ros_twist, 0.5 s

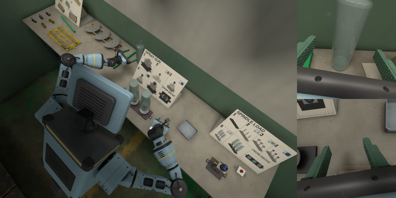R 510 -246 123, 68 10 -72, 14 -99 -1, 60. L 777 328 147, 96 -19 -19, -20 -98 -3, 108. Base. Camera 134 -333 1190, 37 24 -90, 66 -74 7

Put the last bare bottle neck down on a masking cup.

right_twist: {linear: {x: 0.000, y: 0.000, z: 0.000}, angular: {x: 0.00, y: 0.00, z: 0.00}}
right_gripper: {position: 0.060}
left_twist: {linear: {x: 0.032, y: -0.002, z: -0.007}, angular: {x: -0.06, y: 0.01, z: 0.06}}
left_gripper: {position: 0.108}
cmd_vel: {linear: {x: 0.000, y: 0.000}, angular: {z: 0.000}}
